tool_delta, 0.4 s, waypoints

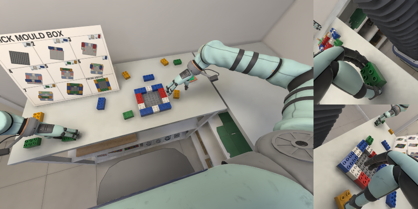R 119 442 325, 0 100 0, -95 0 -30, 78, tips 13 -6 105, 20 84 105, 5 85 105. L -363 510 117, 0 100 1, -99 0 -15, 47, tips 13 -11 104, 20 -72 106, 5 -71 105. Base. Head -15 53. Camera 529, 4 87 49, 100 -4 0

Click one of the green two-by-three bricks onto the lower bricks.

R500500500500500500501t500500500i500500500m500501500 L500501500500500500490t501489498i500507500m500505499 B500500500
